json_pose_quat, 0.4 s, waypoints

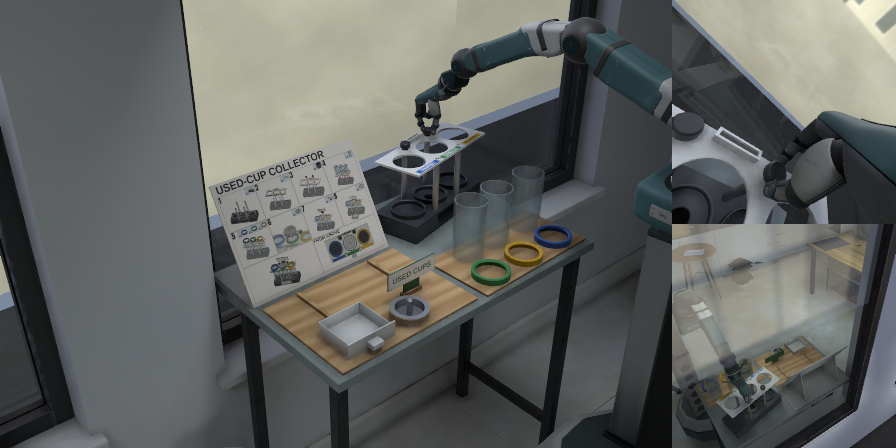R 26 -761 228, 0 0 -100, -6 -100 0, 11, tips 14 27 125, 16 62 125, 7 44 69. Base. Camera 1557 541 1077, -58 -64 -50, -73 68 -3
{"arm": {"position": [0.026, -0.761, 0.228], "rotation": [0.002, -0.999, 0.032, 0.000], "gripper": 0.011, "thumb": [0.014, 0.027, 0.125], "index": [0.016, 0.062, 0.125], "middle": [0.007, 0.044, 0.069]}, "base": [0.000, 0.000, 0.000]}

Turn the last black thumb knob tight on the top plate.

{"arm": {"position": [0.026, -0.760, 0.228], "gripper": 0.018, "thumb": [0.015, 0.023, 0.125], "index": [0.016, 0.067, 0.125], "middle": [0.007, 0.044, 0.068]}}
